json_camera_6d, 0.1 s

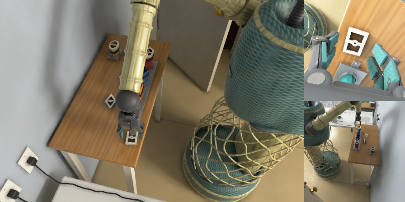R -89 134 1035, -1 60 80, -100 -7 4, 70. Base. Camera 1811, 1 -60 -80
{"arm": {"position": [-0.089, 0.134, 1.035], "rotation": [-0.078, 0.798, -0.598, -0.997, -0.071, 0.036], "gripper": 0.070}, "base": [0.000, 0.000, 0.000]}

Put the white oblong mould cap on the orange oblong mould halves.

{"arm": {"position": [-0.090, 0.140, 1.042], "rotation": [-0.078, 0.798, -0.598, -0.997, -0.071, 0.035], "gripper": 0.070}, "base": [0.000, 0.000, 0.000]}
